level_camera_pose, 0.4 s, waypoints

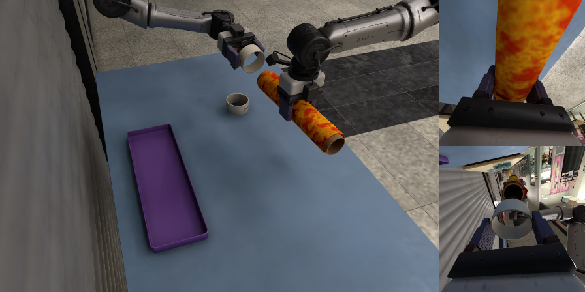R 80 509 919, 44 11 -89, 90 0 44, 70. L 189 545 715, 0 100 0, 90 0 44, 54. Camera 706, 0 68 73, 100 0 0
R520627480544511411590500544070 L547636429500600500590500544054

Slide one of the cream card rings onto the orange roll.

R523626478544500410590500544068 L547636429500600500590500544051
